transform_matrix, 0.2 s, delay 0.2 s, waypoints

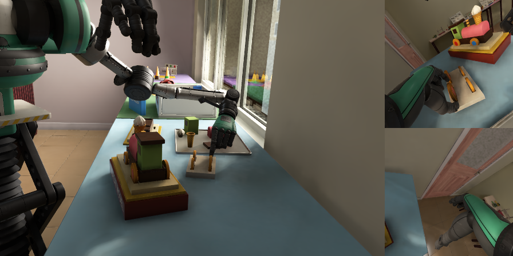R 484 52 1194, 0 0 -100, 100 0 0, 96, tips 15 -12 123, 21 106 124, 4 106 125, -13 107 122, -28 104 102. L 341 519 863, -3 -34 -94, -53 80 -27, 39, tips 15 -10 124, 15 -84 125, 6 -44 74, -10 -40 66, -22 -39 60. Base. Camera 849 -245 1198, -59 76 -27, 78 62 5
right matrix: 0.001 1.000 -0.001 0.484 1.000 -0.001 0.000 0.052 0.000 -0.001 -1.000 1.194; gripper: 0.096; thumb: 0.015 -0.012 0.123; index: 0.021 0.106 0.124; middle: 0.004 0.106 0.125; ring: -0.013 0.107 0.122; little: -0.028 0.104 0.102
left matrix: -0.848 -0.529 -0.029 0.341 -0.490 0.803 -0.341 0.519 0.204 -0.275 -0.940 0.863; gripper: 0.039; thumb: 0.015 -0.010 0.124; index: 0.015 -0.084 0.125; middle: 0.006 -0.044 0.074; ring: -0.010 -0.040 0.066; little: -0.022 -0.039 0.060
base: 0.000 0.000 0.000

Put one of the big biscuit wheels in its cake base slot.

right matrix: 0.000 1.000 -0.001 0.484 1.000 0.000 0.000 0.052 0.000 -0.001 -1.000 1.194
left matrix: -0.847 -0.531 -0.028 0.341 -0.492 0.802 -0.339 0.519 0.202 -0.273 -0.941 0.863; gripper: 0.027; thumb: 0.015 -0.019 0.124; index: 0.015 -0.077 0.125; middle: 0.006 -0.044 0.075; little: -0.021 -0.039 0.060
